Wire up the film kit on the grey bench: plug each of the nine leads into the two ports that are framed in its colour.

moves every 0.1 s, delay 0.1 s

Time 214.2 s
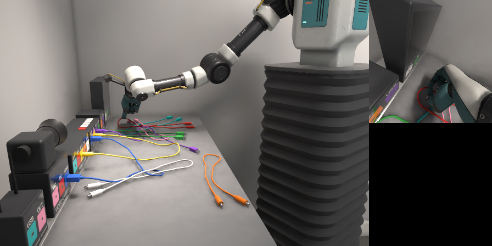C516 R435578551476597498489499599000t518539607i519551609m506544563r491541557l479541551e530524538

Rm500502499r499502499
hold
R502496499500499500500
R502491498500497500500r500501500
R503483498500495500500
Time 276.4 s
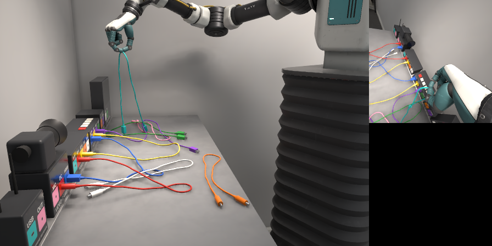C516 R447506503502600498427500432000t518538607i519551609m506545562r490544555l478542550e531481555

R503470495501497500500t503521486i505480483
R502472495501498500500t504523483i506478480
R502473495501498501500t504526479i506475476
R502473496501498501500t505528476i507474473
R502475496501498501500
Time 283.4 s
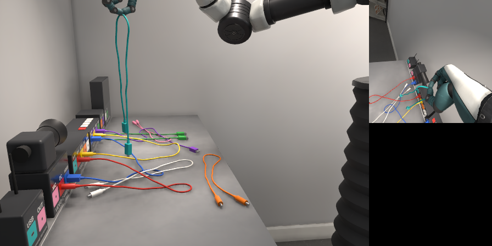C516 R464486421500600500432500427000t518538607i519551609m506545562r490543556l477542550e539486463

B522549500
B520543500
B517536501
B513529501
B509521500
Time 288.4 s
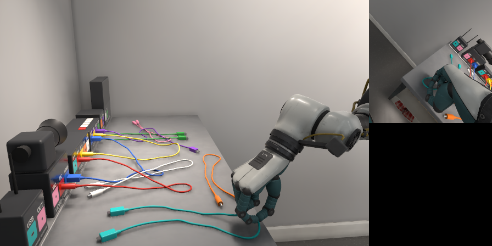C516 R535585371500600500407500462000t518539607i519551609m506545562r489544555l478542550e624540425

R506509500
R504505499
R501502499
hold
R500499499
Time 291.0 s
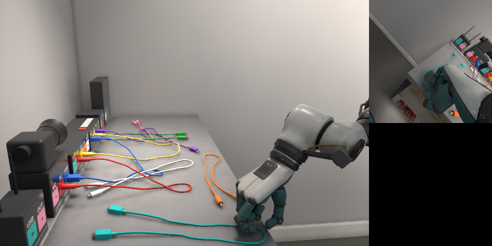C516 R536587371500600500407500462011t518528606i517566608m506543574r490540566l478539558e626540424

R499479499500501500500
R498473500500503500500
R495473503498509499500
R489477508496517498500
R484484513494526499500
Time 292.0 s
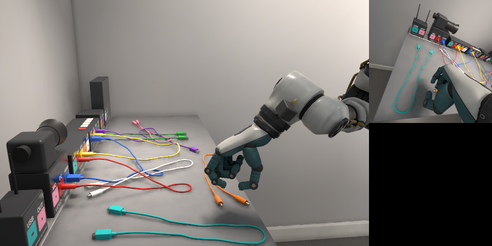C516 R521571383491598481410500543011t518528606i517566608m506543574r490540566l479539559e611539429

R473492520492544507500
R473493520492544508500
R474493520494543509500
R475492519496541510500
R478493515497535509500
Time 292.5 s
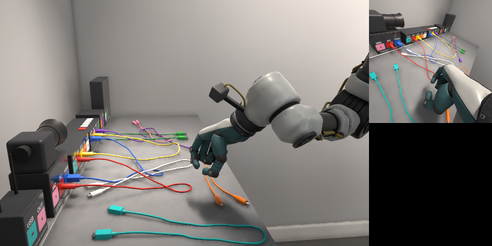C516 R504567396459590489474500597011t518528606i517566608m506543574r490540566l479539559e599542418

R485495510499525506500
R492496506500516504500
R497498502
hold
hold
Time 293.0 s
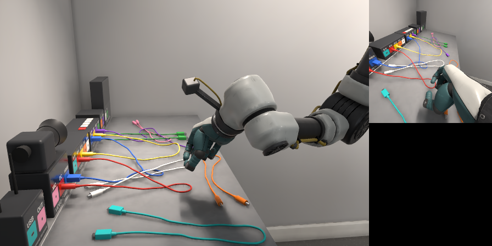C516 R500566398453588497493500600011t518528606i517566608m506543574r490540566l479539559e592542412

R501498499
B505501500
B514504500
B524507500
B533509500
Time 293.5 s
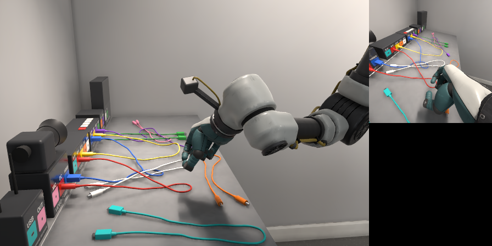C516 R498565395453588497493500600011t518528606i517566608m506543574r490540566l479539559e589542408

B541510500
B545511499
B545512499
B542511500
B538510500
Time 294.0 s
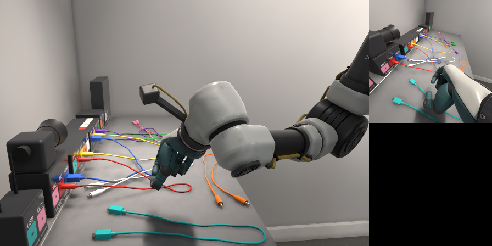C516 R482566375453588497493499600011t518528606i517566608m506543574r490540566l479539559e574542389

B531508500
B522506500
B512503500
hold
hold
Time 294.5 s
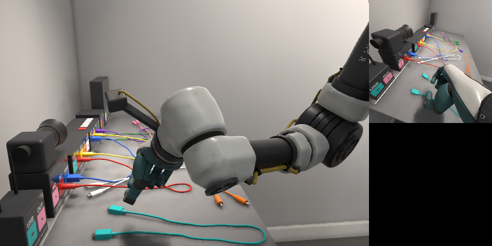C516 R475566366453588497493499600011t518528606i517566608m506543574r490540566l479539559e568542381

hold
hold
hold
hold
hold
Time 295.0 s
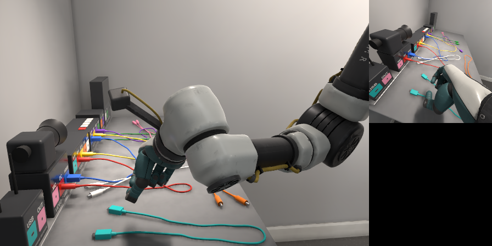C516 R475566367453588497493499600011t518528606i517566608m506543574r490540566l479539559e568542381

hold
hold
R499504500
R497511499
R495520499
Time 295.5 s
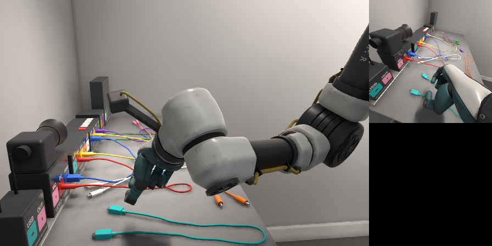C516 R475568367453588497493499600011t518528606i517566608m506543574r490540566l479539559e568542380

R493526500
R494522500
R496515500
R498507500
hold
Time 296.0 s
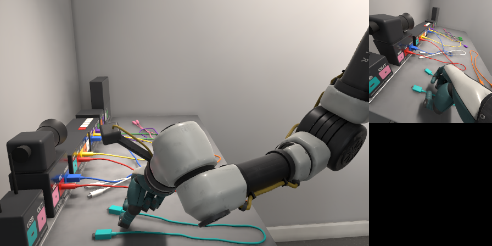C516 R472579367453588497493499600011t518528606i517566608m506543574r490540566l479539559e568543378

R501498499
hold
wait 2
R496505499499499500500
R492512499
R491518499500499500500
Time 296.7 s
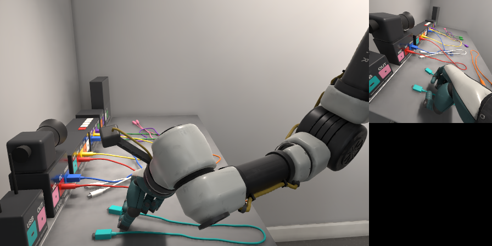C516 R471580367453588496492500600011t518528606i517566608m506543574r490540566l479539559e567543377

R492521498500498500500
R496516498
R499509499t500505500i501495500
hold
Ri500495500
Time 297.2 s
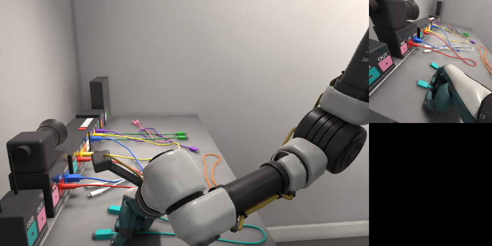C516 R468589366453588495491500600007t518532606i518563608m506543574r490540566l479539559e566543375

Ri500495500
Ri500495500
Rt500501500i501495500
Rt500502500i501495500
Rt500503500i501495500
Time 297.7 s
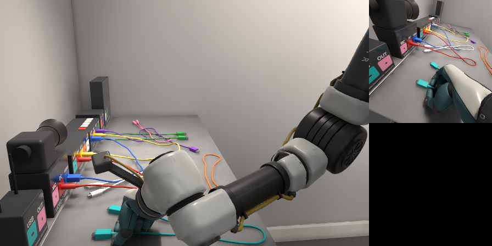C516 R468589366453588495491500600001t518534606i519557608m506543574r490540566l479539559e566543375

Rt499504500i500495500
Ri500495499
Rt500501499i500498499
Rt501507496i502493495m500500498r500500498l500500499
Rt501512493i503488492m500500497r500500497l500500497
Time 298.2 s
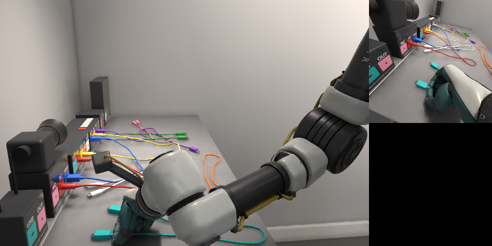C516 R468589366453588495491500600000t518536607i519553608m507543574r490540566l479539559e566543375

Rt500508496i501492495m500500497
Rt500506497i500494497m500500497r500500497
Rm500500497r500500497l501501498
Rm500500497l501501498
Rm500500497r500500497l501501498
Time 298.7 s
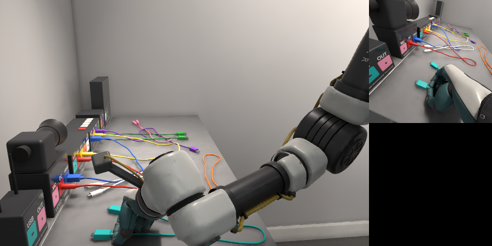C516 R468589366453588495491500600000t518537606i519552608m507544569r490540561l479540555e566543375

Ri501493496m500500497l500500498
R500497499m500500497r500501497l500500498
R500494499
R501488500m500500497r500501498l500501498
R501482500
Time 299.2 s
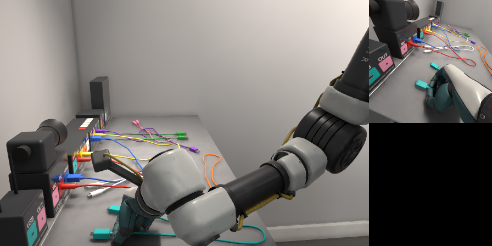C516 R468587366453588495491500600000t518537606i519551608m507544565r490541558l478541552e566543376

R501479500
R501479499m500501499r500501499
R501484499
R500489500
R500494500
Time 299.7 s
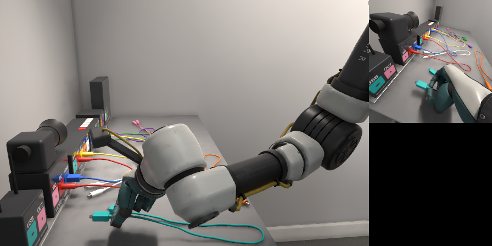C516 R468578366453588495491500600000t518537606i519551608m507545563r490542556l478541551e565542378

hold
hold
R496498496
R491498492501500499500
R483498487501499498500
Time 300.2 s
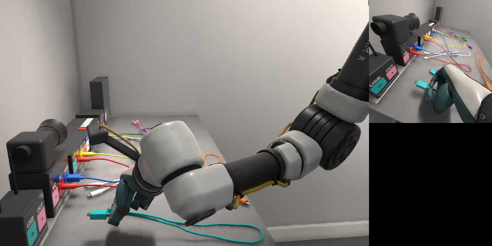C516 R466578365454589496491500600000t518537606i519551608m507545563r490542556l478541551e563542375

R477499483501499498500
R474499481502499498500
R476499482502499497500
R479498486501499498500
R484499491
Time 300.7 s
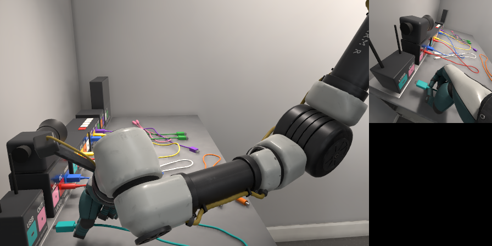C516 R453578356458591497489498599000t518537606i519551608m507545563r490542556l478541551e551538362

R490499496
R495498498
hold
R500498500
hold
R501498500
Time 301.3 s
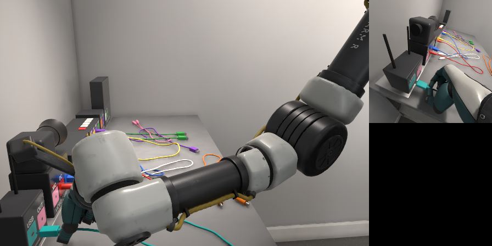C516 R449579355458591497489498599000t518537606i519551608m507545563r490542556l478541551e548536359

hold
hold
R502498500
R502497501
hold
R502498500
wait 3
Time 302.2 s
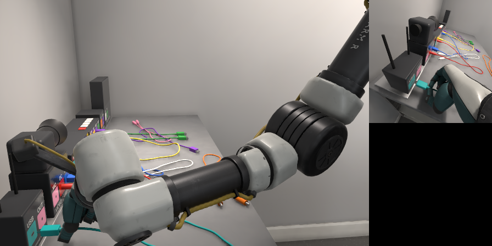C516 R450578356458591497489498599000t518537606i519551608m507545563r490542556l478541551e549537360

R500499498500499500500
R499499497
R499498497
R498498498
R497498499
R497498499
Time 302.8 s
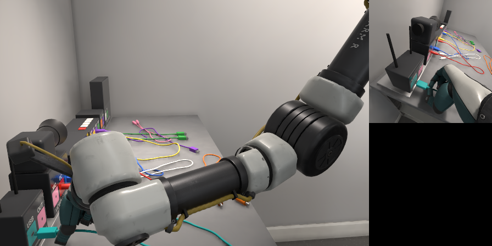C516 R448579354458591497488498599000t518537606i519551608m507545563r490542556l478541551e548536358

R497498500
R497498500
Rt501508497r500501499
Rt501509496i502492495
Rt501510495i502490494
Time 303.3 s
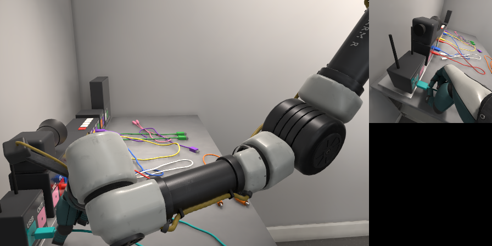C516 R448579355458591497488498599000t517537606i519552608m507545563r490543556l478541551e547535358

Rt502512494i503489493
Rt502514492i503487491
R500498499
hold
R500498500t502514492
hold
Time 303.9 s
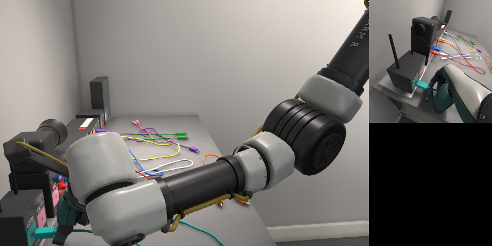C516 R448579355458591497488498599000t517537606i519552608m507545563r490543556l478541551e547536358

R498498500
R497498499
R495496499
R494496498
hold
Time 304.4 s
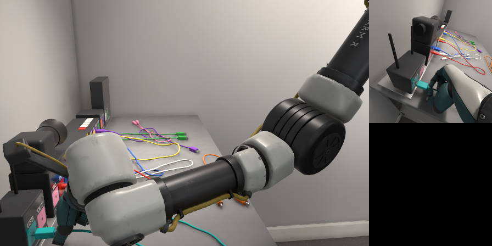C516 R447579355459591497488498599000t517537606i519552608m507545563r490543556l478541551e546535358

hold
R494496497
R493496496
R492495496
R492495496
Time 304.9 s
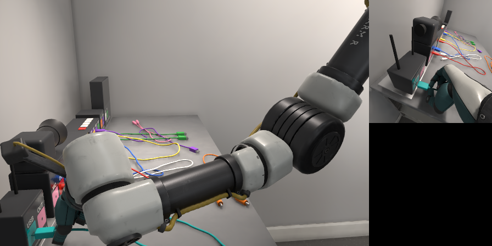C516 R447579355459591497488498599000t515538606i519552608m507545563r490543556l478541551e546535357

hold
R492496496
hold
R492496496500499501500
hold
R495496497
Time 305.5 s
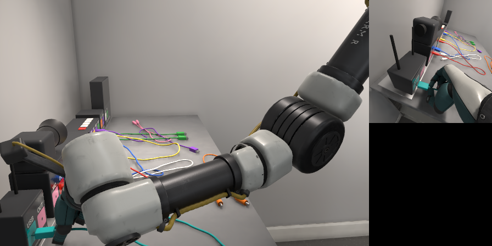C516 R447579355459591497488498599000t515538606i519552608m507545563r490543556l478541551e545535357

R499496497
R501498498
R503499499
R503498500
hold
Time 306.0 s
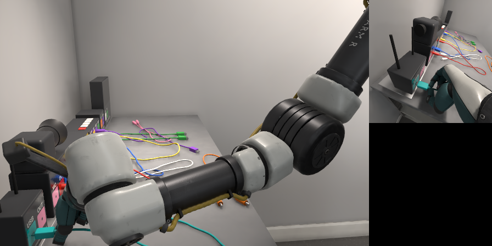C516 R447579355458591497487498599000t515538606i519552608m507545563r490543556l478541551e547536358

Rt503510495i502490494
Rt503506497i501493496
R502498500
R502498499500502500500
R503499499500503500500
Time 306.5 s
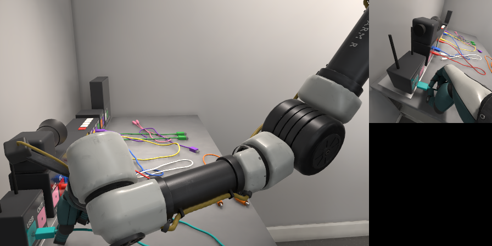C516 R448579355458591497488498599000t515537606i519552608m507545563r490543556l478541551e547536358

R502499499499504500500
R502498500499505500500
hold
hold
hold
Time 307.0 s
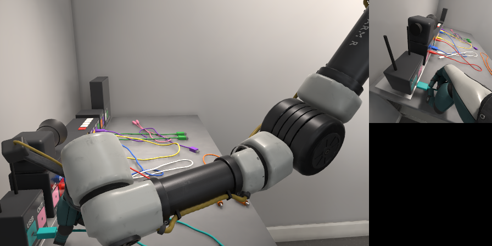C516 R448579355458591499494499600000t515537606i519552608m507545563r490543556l478541551e546535357

R501499501
R500499501
hold
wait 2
R500498500
hold
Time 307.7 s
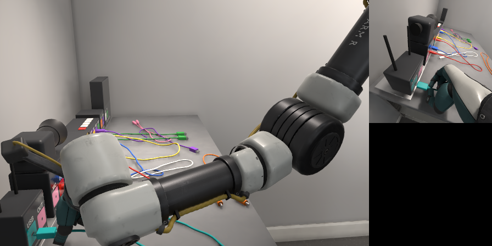C516 R448579355458591499494499600000t515537606i519552608m507545563r490543556l478541551e546535357

R499498500
R498498500
R497497499
R496496498t503508496i502492495
R496496497t503510495i502490494
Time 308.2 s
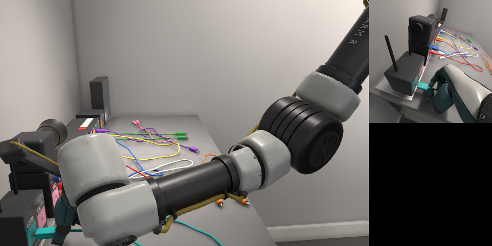C516 R447579355458591499494499600000t515537606i519552608m507545563r490543556l478541551e545534356

R495496497t503511494i502489493
Rt504512493i503488492
Rt504514493i503487491
Rt505514492i503486490
Ri503486491
hold
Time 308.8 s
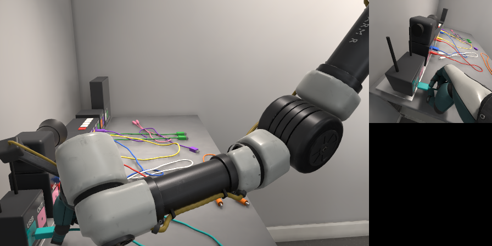C516 R447579355458591499494499600000t515537606i519552608m507545563r490543556l478541551e544534356

R496497497
R496496496
R496496495
R495496495
R494496495
R492496495
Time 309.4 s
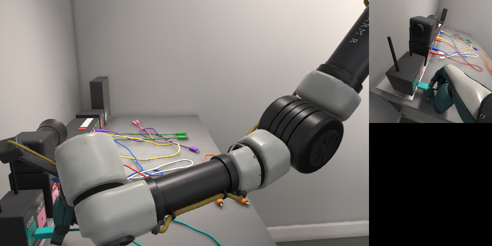C516 R447579355459591499494498600000t515537606i519552608m507545563r490543556l478541551e544534355

R491495495
R490495494
hold
hold
hold
